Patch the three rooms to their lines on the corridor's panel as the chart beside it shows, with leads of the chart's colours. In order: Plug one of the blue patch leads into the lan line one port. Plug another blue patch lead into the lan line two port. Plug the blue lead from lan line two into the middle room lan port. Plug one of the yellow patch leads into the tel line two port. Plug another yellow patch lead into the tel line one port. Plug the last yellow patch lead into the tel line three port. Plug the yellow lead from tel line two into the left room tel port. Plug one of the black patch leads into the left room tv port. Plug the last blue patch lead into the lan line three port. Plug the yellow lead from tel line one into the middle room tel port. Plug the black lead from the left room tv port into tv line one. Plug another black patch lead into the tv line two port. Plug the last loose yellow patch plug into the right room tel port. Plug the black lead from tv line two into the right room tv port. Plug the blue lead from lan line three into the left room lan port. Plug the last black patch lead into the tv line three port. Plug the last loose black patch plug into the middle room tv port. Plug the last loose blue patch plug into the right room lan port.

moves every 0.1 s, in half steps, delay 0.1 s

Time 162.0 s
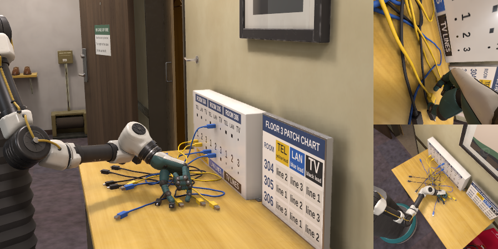C512 R494625595517579441596501529017t513524624i515569625m506544574r490540566l479539560e397580571

R503502501
hold
Rt504504499
R500502500
hold
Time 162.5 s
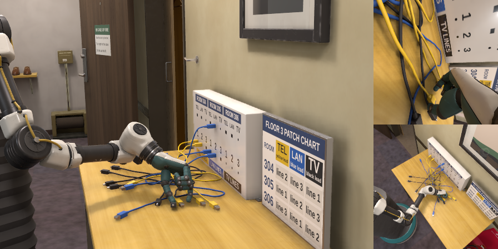C512 R494625595517579441596501529018t513524625i515569625m506544574r490540566l479539560e397580571

Rt505505499
R496502500502494499500t503503500i501488500
R487502498502484499500t502502500
R485502498500482500500t502506499i500497499
Rt503513498i501496498m500500498r500500499l500500498
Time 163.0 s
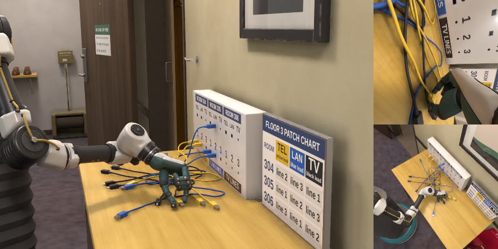C512 R493626595521579442594500535010t513526624i516559626m506544574r490540566l479539560e396579568

R496496500500496500500m500500497r500501498
R498488501t502509499i500496499r500500497l500500498
R499476503t502507499i500496499m500500498r500501498l500501498
R500462504t501507498i500494498m500500498r500500498
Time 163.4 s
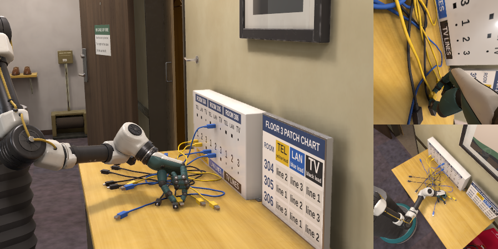C512 R492624594523579443593501538003t514533624i516560625m506544572r490540564l479539558e395578565

R501456509t501508498i501492498
R498458513t501509497i501491497m500500498r500500498l500500499
R500470512t502510497i502490497l500500499
R500482507t502512496i502489496m500500498l500500498
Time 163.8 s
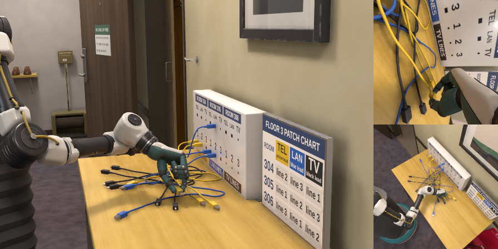C512 R493617596523579443593500538003t514534624i516559625m507544569r490541562l478540556e397577564

R499494503t502513496i502488496r500501499
Rt502514496i502487495
Rt502515496i502486495m500500499r499501499
Rt502516495i502485494r499500499l500501499
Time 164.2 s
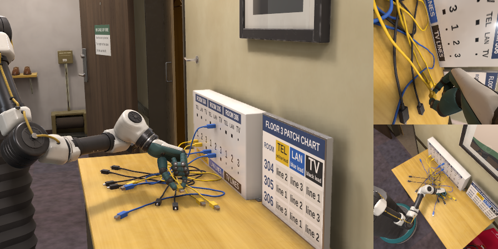C512 R493616596523579443593501538002t515534624i516559625m507544568r490541560l478540554e398577564

Rt502517494i502483494m500500498r500500498
R499498503t502518493i503482493
Rt503519493i504481493l501500499
Rt503520493i504480492m500500499r500501499
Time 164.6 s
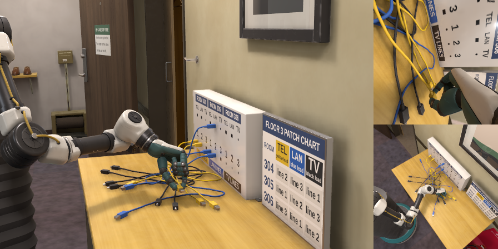C512 R493616596523579443593501538002t514535624i516559625m507544566r490542559l478541553e398577564

Rt503521492i503479491
Rt504522491i501478490m500501499l500501499
hold
Rt506524490i505476489m500500498r500500499
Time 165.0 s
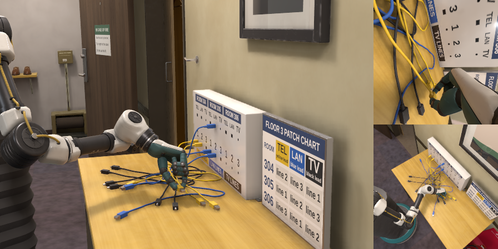C512 R493616596523579443593500538001t513535624i516559625m507545565r490542558l478541552e398577564

hold
Rt505525489i504475488m500500499r500501498l500500499
hold
R497494507500496500500
